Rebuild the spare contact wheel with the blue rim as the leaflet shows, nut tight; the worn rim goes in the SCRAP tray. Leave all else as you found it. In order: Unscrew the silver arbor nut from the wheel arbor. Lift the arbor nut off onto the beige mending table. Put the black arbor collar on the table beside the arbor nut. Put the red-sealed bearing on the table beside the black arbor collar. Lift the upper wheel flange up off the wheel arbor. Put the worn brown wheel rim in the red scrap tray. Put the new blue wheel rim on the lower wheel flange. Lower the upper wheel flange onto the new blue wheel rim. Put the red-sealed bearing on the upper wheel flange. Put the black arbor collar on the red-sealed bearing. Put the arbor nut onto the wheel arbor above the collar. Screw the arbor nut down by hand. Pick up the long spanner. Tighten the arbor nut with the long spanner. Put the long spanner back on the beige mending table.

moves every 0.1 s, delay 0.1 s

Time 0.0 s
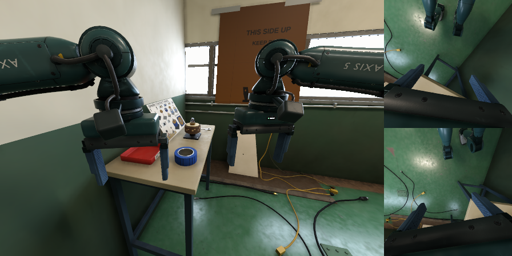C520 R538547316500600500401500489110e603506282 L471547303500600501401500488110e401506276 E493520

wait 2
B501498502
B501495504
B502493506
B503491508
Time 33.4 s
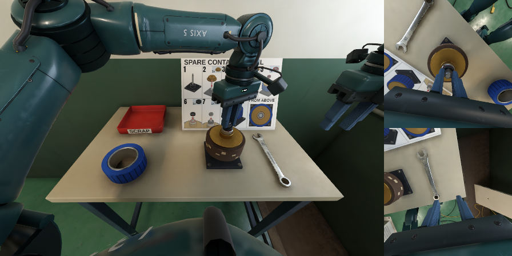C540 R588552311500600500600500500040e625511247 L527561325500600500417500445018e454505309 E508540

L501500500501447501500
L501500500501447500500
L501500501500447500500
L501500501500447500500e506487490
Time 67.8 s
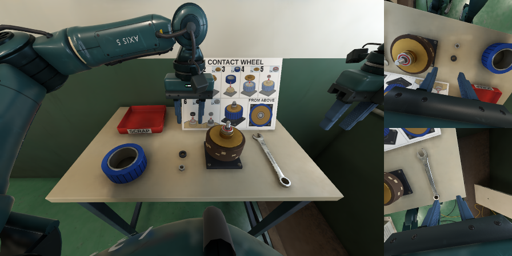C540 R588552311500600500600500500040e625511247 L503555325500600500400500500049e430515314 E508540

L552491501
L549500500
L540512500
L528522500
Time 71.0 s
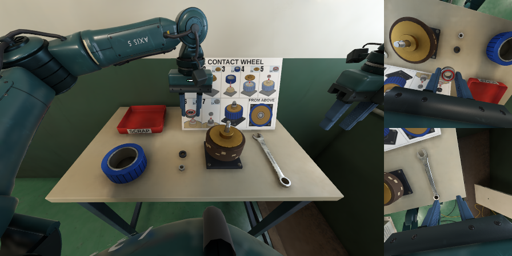C540 R588552311500600500600500500040e625511247 L495562337500600500400500500034e425521314 E508540

L486547505
L494550502e492521502
L498548500e496518502
L500543500
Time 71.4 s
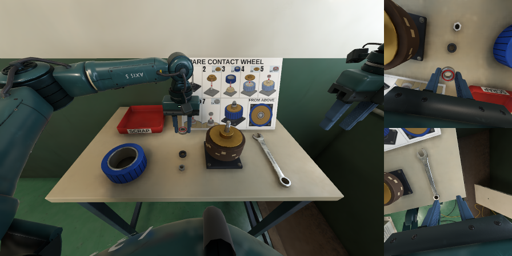C540 R588552311500600500600500500040e625511247 L491581338500600500400500500034e420528315 E508540

L500532500
L500521499
L500513500
L500509500
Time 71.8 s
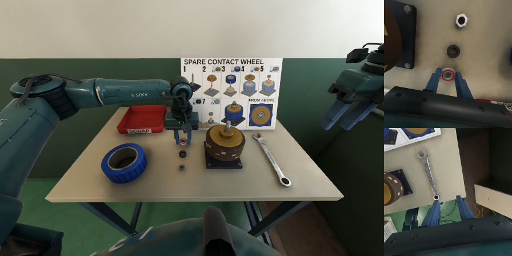C540 R588552311500600500600500500040e625511247 L491594338500600500400500500034e420535316 E508540

hold
hold
L500501500
L500502500
hold
hold
L500500500
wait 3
L500500500500500500511
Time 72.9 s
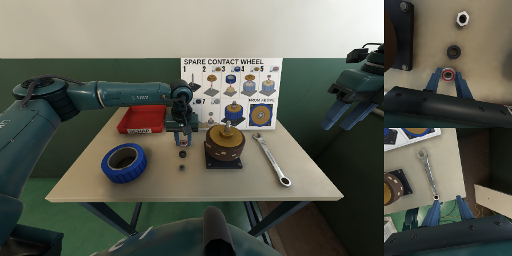C540 R588552311500600500600500500040e625511247 L491596338500600500400500500034e420536316 E508540

hold
hold
hold
R496500501500500500516
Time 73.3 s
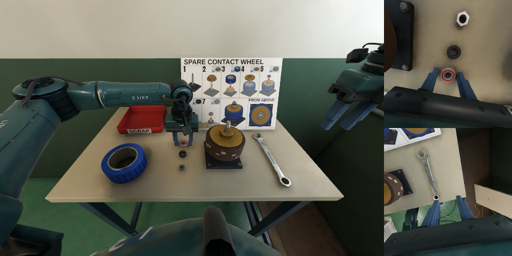C540 R588552311500600500600500500040e625511247 L491596338500600500400500500045e420536316 E508540

R487499503
R475499505
R463499508
R455498510 L500497500
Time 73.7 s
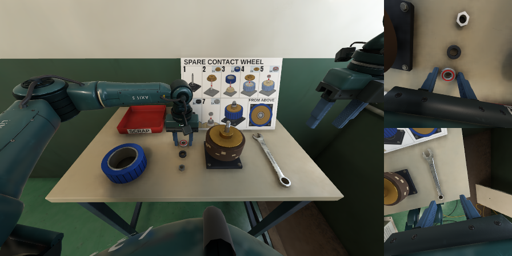C540 R580551313500600500600500500056e622509250 L491596338500600500400500500045e420536316 E508540

R452498511e475481526 L500490500
R451498511e472481526 L500480500
R450497511e470484527 L500469500
R450498511e468487527 L497460499500500500495
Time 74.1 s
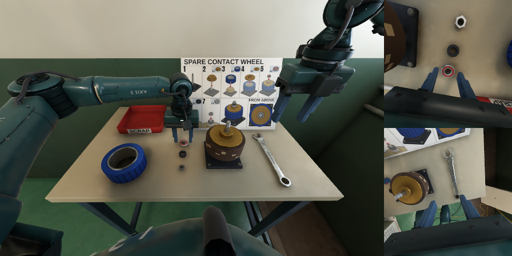C540 R559550317501600500600499500056e612501262 L491589338500600500400500500045e420534315 E508540

R450498511e466489526 L492457496
R451500510e466491524 L485458493
R456506510e468495522 L478461490
R463511508e473499518 L475465488
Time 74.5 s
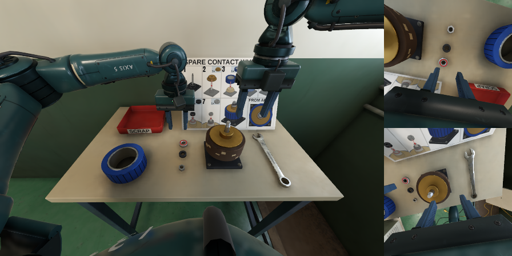C540 R535551323501600500600499499056e593495276 L485568335500600500400500500040e414524311 E508540

R474511506 L475470488
R485508504 L479475490
R494504501 L485482493
R499501500 L491489496
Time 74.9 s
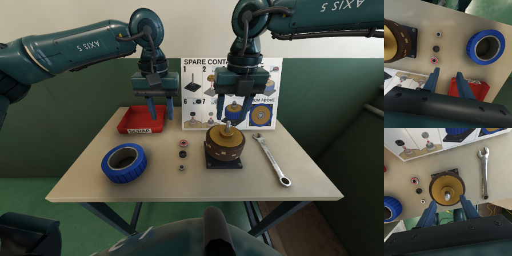C540 R527554325501600500600499500056e587496280 L476558331500600500400500500040e407520307 E508540

hold
L499499500
hold
hold
R500508500
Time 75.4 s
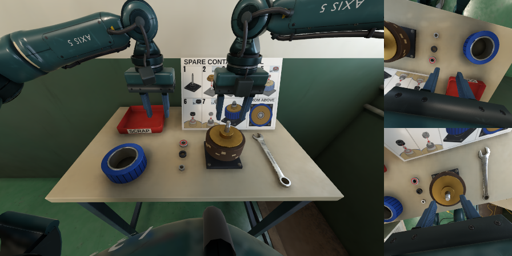C540 R527554325500600500600500500056e587496280 L474556330500600500400500500040e406520306 E508540

R500516500
R500523500
R500526500
R500523499500500501500
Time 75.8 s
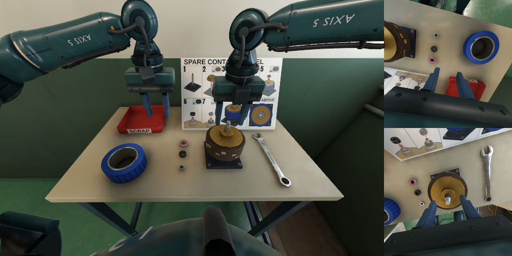C540 R527560325501600500600499499056e587498282 L474556330500600500400500500040e406520306 E508540

R500517500
R500512500
R500508500
hold
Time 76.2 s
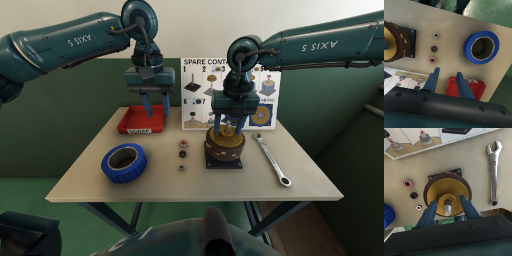C540 R527569325500600500600500499056e588501284 L474556330500600500400500500040e406520306 E508540

hold
R500500500500500500460
R500500500500500500460
R500500500500500500460
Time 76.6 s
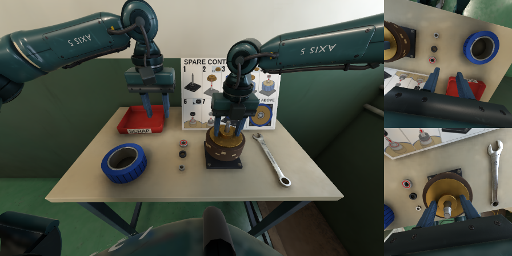C540 R527570325500600500600500499051e588501284 L474556330500600500400500500040e406520306 E508540

R500500500500500500460
R501500500500500500490
R501500500500500500490
R501500500500500500490
hold
R500500500
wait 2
R500490500
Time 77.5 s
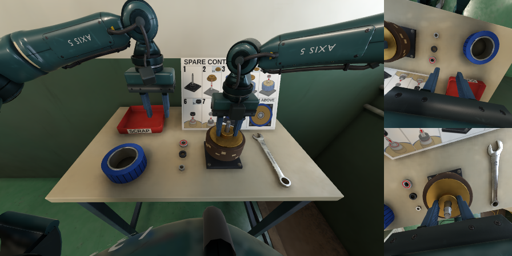C540 R527570325500600500600500499042e588501284 L474556330500600500400500500040e406520306 E508540

R500479500
R500470500
R500468500e496486492 L502500499
R500466501 L510499498
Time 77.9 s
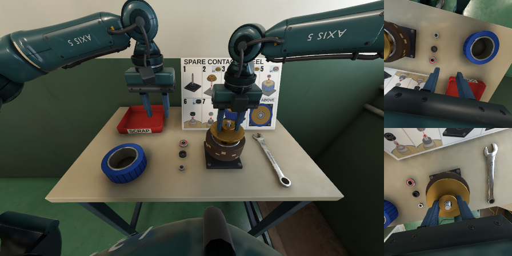C540 R527560324500600500600500499042e588497281 L474556330500600500400500500040e406519306 E508540

R504467500 L521497497
R521480500 L534496496
R539493501 L543495495
R549501501 L548494494e541487510
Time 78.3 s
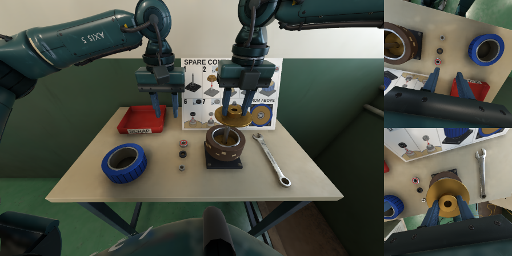C540 R531550324500600500600500500042e590495278 L483555329500600500400500500040e413518309 E508540

R551504500 L549495494
R551507499 L547500494
R551509500e529512480 L542506495
R551512500e526513480 L530508496
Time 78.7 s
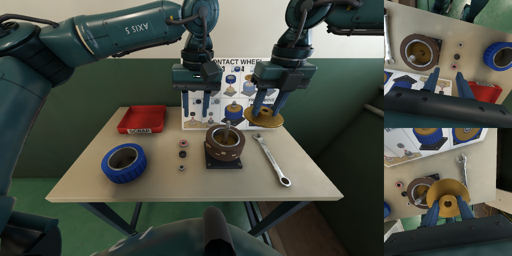C540 R556552324499600500600501500042e608501268 L507554326499600500400499500040e436514314 E508540

R549514500500500499500e524515482 L519506497
R545517500e522516484 L509503499
R541517500e518515486 L503501500
R531513500
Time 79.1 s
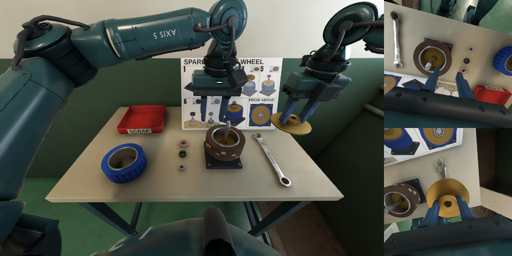C540 R577559324500600500600500500042e617508260 L514556325500600500400500500040e441514314 E508540

R520508500
R509503500
R502500500
R500499500
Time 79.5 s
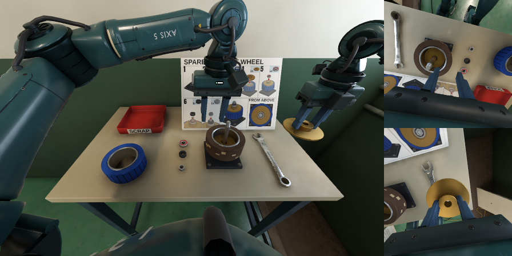C540 R585563324500600500600500500042e620511259 L514556325500600500400500500040e441514314 E508540

hold
L500501500
L500509500
L500518500
L500527500
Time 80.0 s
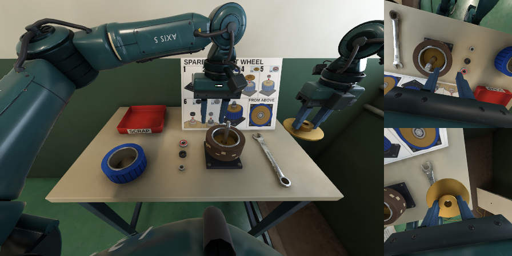C540 R585563325500600500600500500042e620511259 L514559325500600500400500500040e441515315 E508540

L499533500
L499531499
L500525499
L500519500
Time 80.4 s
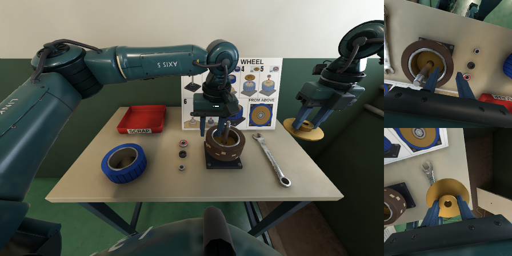C540 R585563325500600500600500499042e620511259 L514573325500600500400500500040e440522317 E508540

L500513500
L500506500
hold
hold
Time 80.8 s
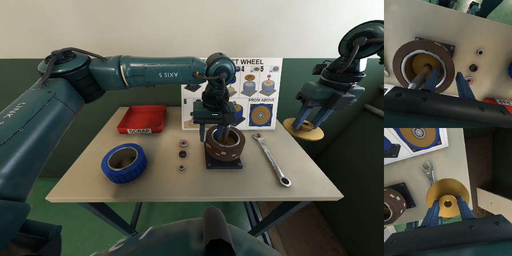C540 R585563325500600500600500499042e620511259 L514577325500600500400500500040e440524317 E508540

L500500499500500500460
hold
L500500500
hold
hold
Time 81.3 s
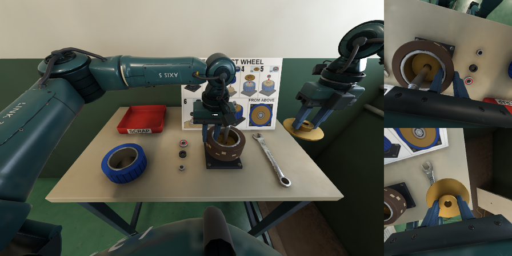C540 R585563325500600500600500500042e620511259 L514577325500600500400500500023e440524317 E508540

hold
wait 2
L501491500
L501480500
L501470500
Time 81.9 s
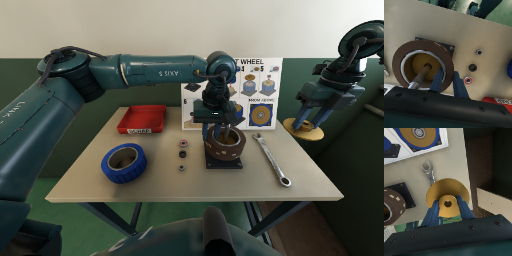C540 R585563324500600500600500500042e620511258 L514575325499600500400499500023e440524317 E508540

L500463500e499480494
L500456501
L499450502
L488456507
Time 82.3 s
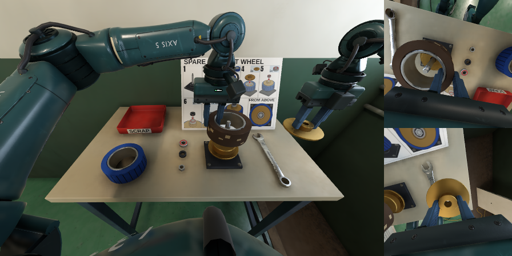C540 R585563324500600500600500500042e620511259 L514555326499600500400499500023e441513314 E508540

L476467514500499499500
L465485522500498499500
L459499525500498499500e465500495
L456506526500498499500e463499493
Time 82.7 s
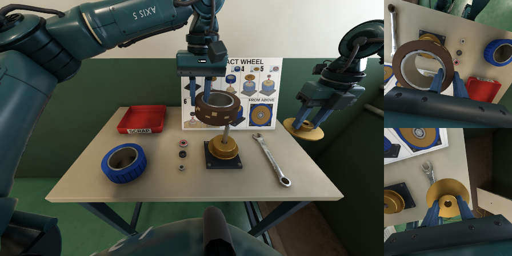C540 R585563325500600500600500500042e620511259 L502547333499600500400499499023e435511313 E508540

L456505526e466503493
L455505527500498499500e469508494
L455505527e472509494
L456505527501498500500e475509494
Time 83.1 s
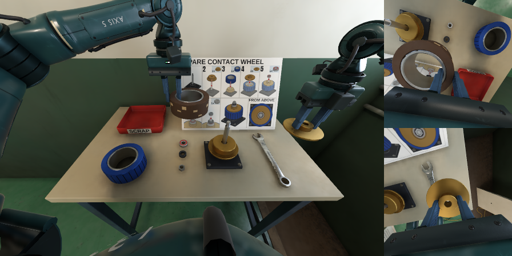C540 R585563324500600500600500500042e620511259 L482550345500600499400500496023e420513310 E508540

L457505526501498500500e478510494
L456505527500498499500e481508494
L456505527e483506493
L456505526500499499500
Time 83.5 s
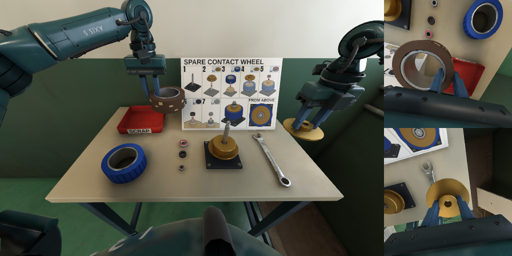C540 R585563324500600500600500500042e620511259 L460554358500600499400500493023e409518307 E508540

L456505526501498500500
L456505527
L457505527501498499500
L459510525
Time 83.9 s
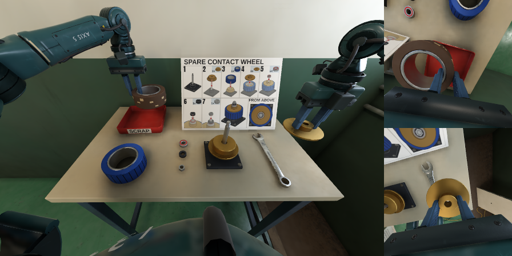C540 R585563324500600500600500499042e620511259 L442556369499600500400499491023e406520306 E508540

L463517522500499499500
L476529515500499500500
L490537507
L498531501
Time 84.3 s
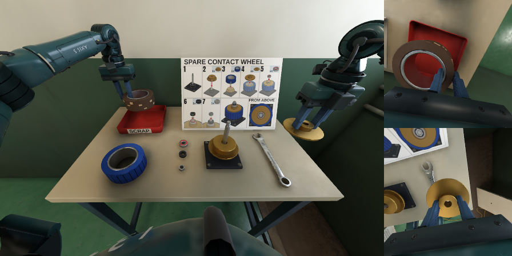C540 R585563324500600500600500500042e620511259 L429567377499600499401499489023e405525307 E508540

L501519499
L502508500
L501501500
hold
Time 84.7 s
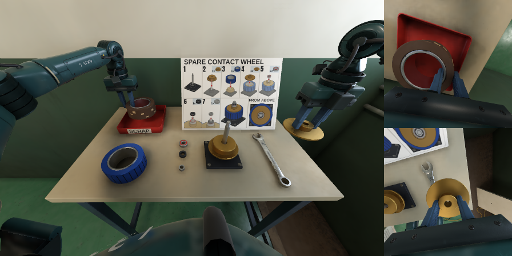C540 R585563324500600500600500499042e620511259 L429576377499600500401499489023e404530307 E508540

L500497499501500498500
hold
hold
hold
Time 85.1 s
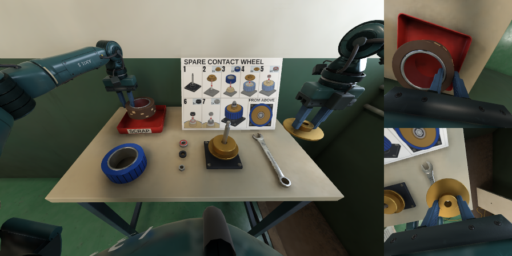C540 R585563324500600500600500500042e620511259 L428576377500600500401500489023e403530307 E508540

hold
L501498500
L502497500
hold
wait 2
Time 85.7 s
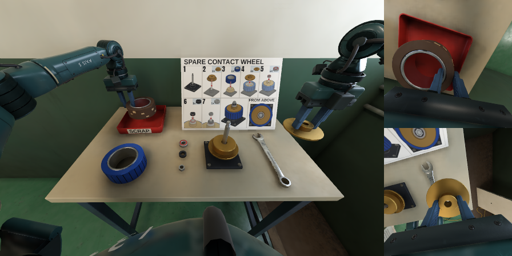C540 R585563324500600500600500500042e620511259 L429575377500600500401500489023e403529307 E508540

L501505497
L503513495
L502519496
L501520499
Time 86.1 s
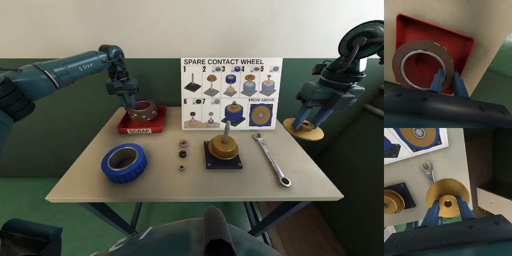C540 R585563324500600500600500500042e620511259 L430580376500600500401500489023e402531306 E508540

L500514500
L500508499
L500505499
L500504499
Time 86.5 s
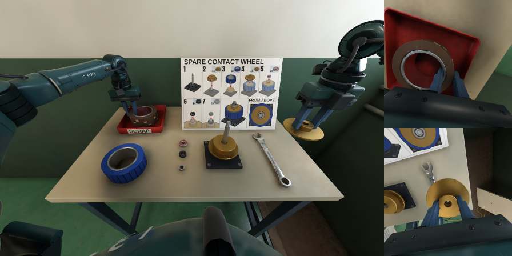C540 R585563324500600500600500500042e620511259 L429587376500600500401500489023e401534306 E508540

L501502500
L501500500
hold
hold
L500498500
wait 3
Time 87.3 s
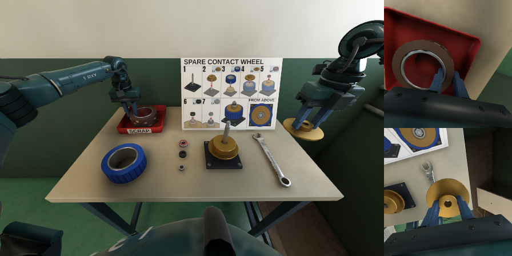C540 R585563324500600500600500500042e620511259 L429587376500600500401500489023e401534306 E508540

L500500500500500500517
hold
hold
hold
L500497499
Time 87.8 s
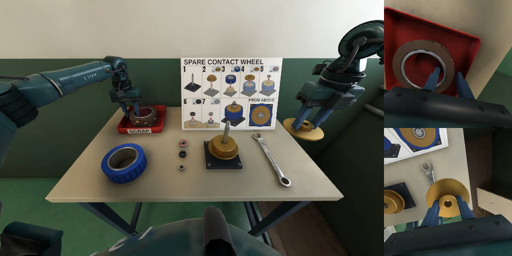C540 R585563325500600500600500500042e620511259 L429587376500600501401500490040e401534307 E508540

L500487499
L501476496
L501469488
L500472475499501500500
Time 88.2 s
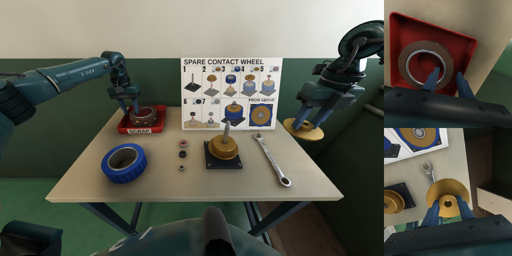C540 R585563325500600500600500500042e620511259 L430580375500600500401500489040e399531305 E508540

L500484459499502500500
L501496449500503500500
L501500446
L501500446499502500500
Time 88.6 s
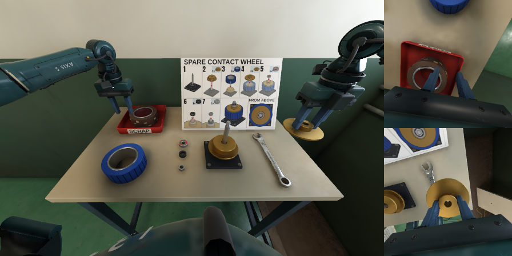C540 R585563325500600500600500500042e620511259 L430574359500600501400500492040e390530297 E508540

L501500446499503500500
L501500445499503499500e478503469
L502500445499503499500e480504469
L502501447499503500500e483506471
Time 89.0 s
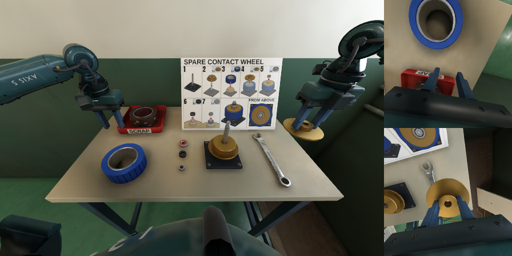C540 R585563325500600500600500500042e620511259 L430574335500600501400500496040e378533283 E508540

L501502450499503500500e486505472
L501504458e489505476
L501511476e493508486
L500514492e497506494
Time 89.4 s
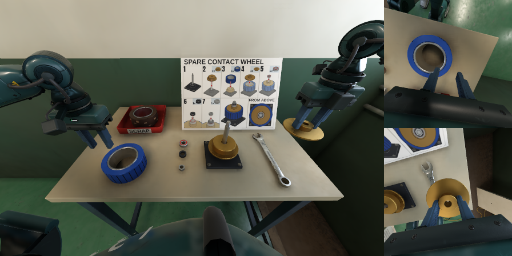C540 R585563325500600500600500499042e620511259 L431575313500600501400500500040e371536270 E508540

L500509498
hold
L500500500
hold
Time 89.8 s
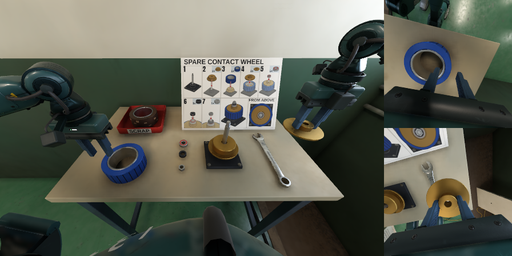C540 R585563325500600500600500499042e620511259 L431578312500600500400500500040e371536269 E508540

hold
hold
L499501500
hold
hold
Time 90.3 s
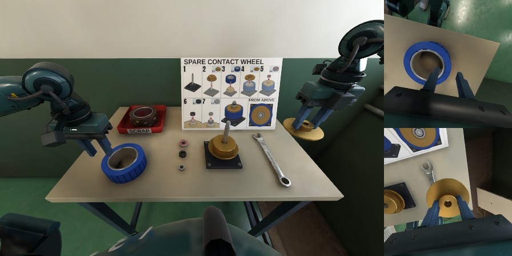C540 R585563325500600500600500500042e620511259 L431578312500600500400500500040e371536269 E508540

hold
L502506502
L503513503
L502517502
L501517501
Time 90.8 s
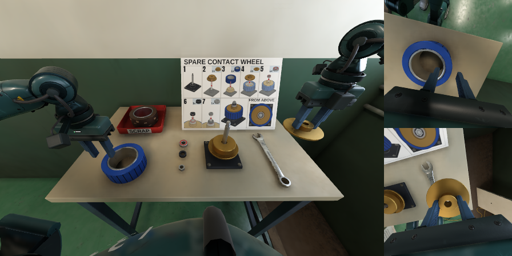C540 R585563325500600500600500500042e620511259 L432581313500600500400500500040e371537270 E508540

L500514500
L500511500
L500506500
hold
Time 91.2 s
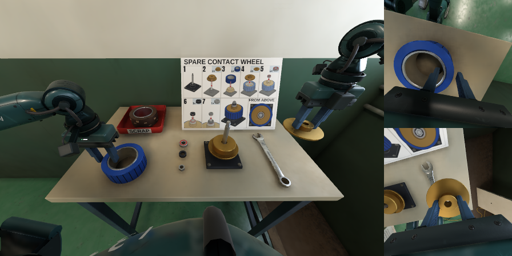C540 R585563325500600500600500500042e620511259 L432588313500600500400500500040e371538270 E508540

hold
L500499500500500500460
hold
hold
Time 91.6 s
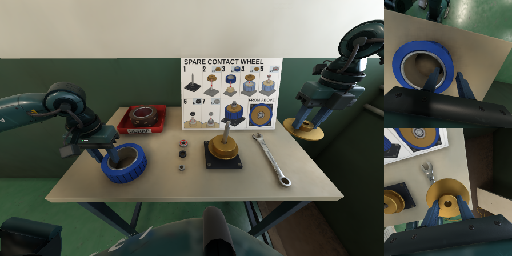C540 R585563325500600500600500500042e620511259 L432588313500600500400500500036e371538270 E508540

hold
hold
hold
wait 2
L500490500
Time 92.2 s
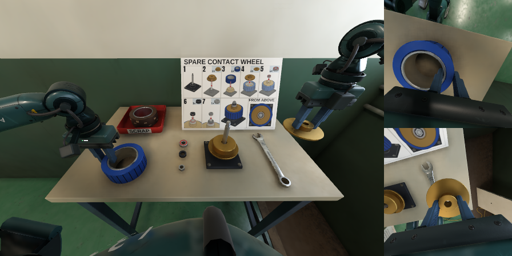C540 R585563325500600500600500500042e620511259 L432588313500600500400500500023e371538270 E508540

L500478500
L501463501
L501452501
L504448501
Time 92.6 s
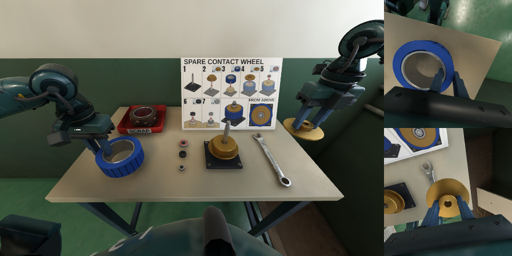C540 R585563324500600500600500500042e620511259 L432577313499600500400499500023e371537271 E508540

L509450502e509481515
L521456503e515477523
L533463505e521474529
L542475506
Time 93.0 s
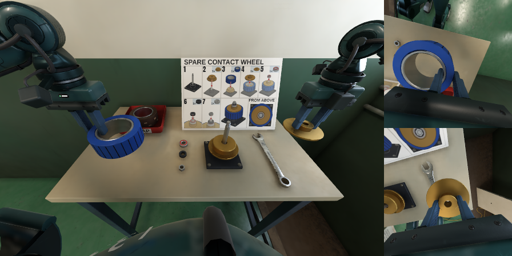C540 R585563324500600500600500500042e620511259 L441555314499600500400499500023e379526282 E508540

L547485507
L550491507
L550493508
L551493507e538482526
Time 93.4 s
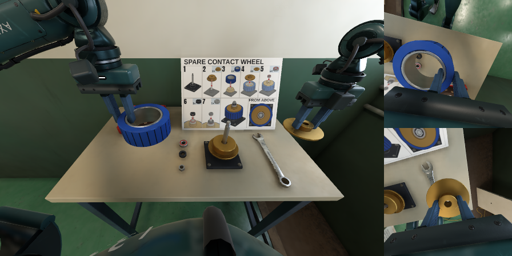C540 R585563324500600500600500500042e620511259 L459550317499600500400499500023e390519293 E508540

L551493507e540482523
L550493507e542486521
L550493508e544488518
L551493508e545489515
